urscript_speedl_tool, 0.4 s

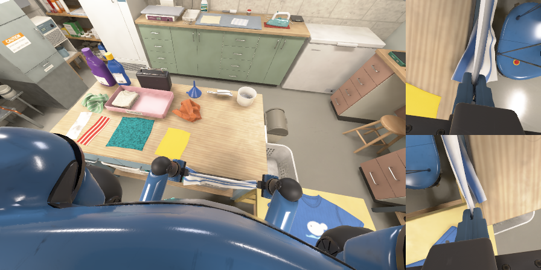R 282 699 141, -3 97 25, 20 -24 95, 2. L -88 704 205, 30 94 16, -21 23 -95, 8. Base. Camera 798, 0 85 53, 100 0 0

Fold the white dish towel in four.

speedl(in_tool([-0.002, -0.011, 0.023, 0.04, -0.04, 0.01]), a=5) # right
rq_move(255) # right
speedl(in_tool([-0.003, 0.004, 0.016, -0.04, -0.02, -0.01]), a=5) # left
rq_move(241) # left
set_base([0.000, 0.000, 0.000])
